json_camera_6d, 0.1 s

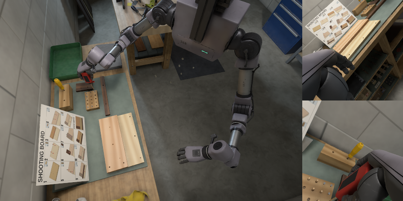R -415 -148 1094, -3 50 87, -100 -2 -2, 36, tips 16 22 124, 23 73 125, 5 73 125, -13 71 122, -32 67 110. L 208 298 927, -3 49 87, 100 9 -2, 88, tips 15 5 124, 25 -98 126, 5 -98 125, -15 -99 122, -38 -94 107. Base. Camera 1109, 2 -49 -87
{"right": {"position": [-0.415, -0.148, 1.094], "rotation": [-0.010, 0.868, -0.496, -1.000, -0.022, -0.018], "gripper": 0.036, "thumb": [0.016, 0.022, 0.124], "index": [0.023, 0.073, 0.125], "middle": [0.005, 0.073, 0.125], "ring": [-0.013, 0.071, 0.122], "little": [-0.032, 0.067, 0.110]}, "left": {"position": [0.208, 0.298, 0.927], "rotation": [0.090, -0.866, 0.492, 0.996, 0.090, -0.022], "gripper": 0.088, "thumb": [0.015, 0.005, 0.124], "index": [0.025, -0.098, 0.126], "middle": [0.005, -0.098, 0.125], "ring": [-0.015, -0.099, 0.122], "little": [-0.038, -0.094, 0.107]}, "base": [0.000, 0.000, 0.000]}

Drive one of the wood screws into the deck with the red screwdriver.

{"right": {"position": [-0.416, -0.149, 1.093], "rotation": [-0.010, 0.869, -0.495, -1.000, -0.021, -0.017], "gripper": 0.021, "thumb": [0.019, 0.056, 0.112], "index": [0.021, 0.051, 0.119], "middle": [0.005, 0.059, 0.121], "ring": [-0.013, 0.066, 0.121], "little": [-0.033, 0.067, 0.110]}, "left": {"position": [0.208, 0.298, 0.927], "rotation": [0.090, -0.866, 0.492, 0.996, 0.090, -0.022], "gripper": 0.088, "thumb": [0.015, 0.004, 0.125], "index": [0.025, -0.098, 0.126], "middle": [0.005, -0.098, 0.126], "ring": [-0.015, -0.099, 0.122], "little": [-0.039, -0.096, 0.106]}, "base": [0.000, 0.000, 0.000]}
